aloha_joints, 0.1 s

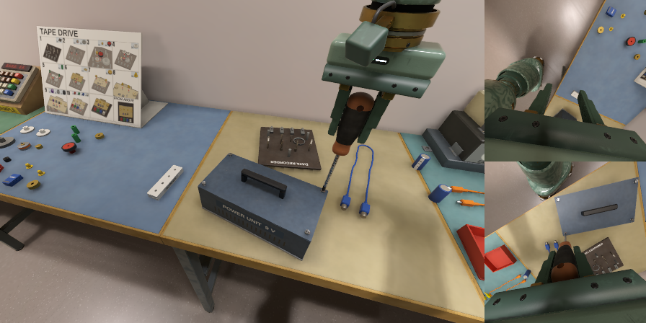R joints 144 37 -107 104 -94 112 -125, 468 -163 1074, 0 0 -100, 48 88 0, 32. L joints 146 64 -99 101 -129 153 -113, 438 361 1124, 0 0 -100, 100 0 0, 50. Torso joints 217. Base. Head 0 43. Camera 203 0 1255, 73 0 -68, 0 -100 0
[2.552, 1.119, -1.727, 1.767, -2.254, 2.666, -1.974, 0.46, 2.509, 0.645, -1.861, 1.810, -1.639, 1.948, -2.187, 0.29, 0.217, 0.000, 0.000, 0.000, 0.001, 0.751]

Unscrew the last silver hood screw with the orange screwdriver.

[2.553, 1.119, -1.727, 1.766, -2.254, 2.666, -1.975, 0.46, 2.510, 0.650, -1.858, 1.811, -1.634, 1.942, -2.403, 0.00, 0.217, 0.000, 0.000, 0.000, 0.000, 0.752]
